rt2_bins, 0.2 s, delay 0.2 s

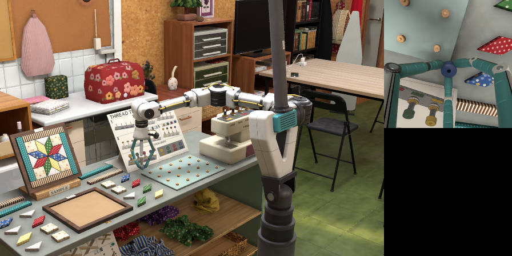R 653 191 806, 0 0 -100, 26 97 0, 21, tips 0 -15 199, 15 9 199, -15 9 199. Base. Camera -963 1561 1717, 65 -69 -32, -72 -69 1

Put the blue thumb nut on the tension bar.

0 124 96 143 128 128 158 246 128 128 128 128 128 128 128 128 128 128 128 128
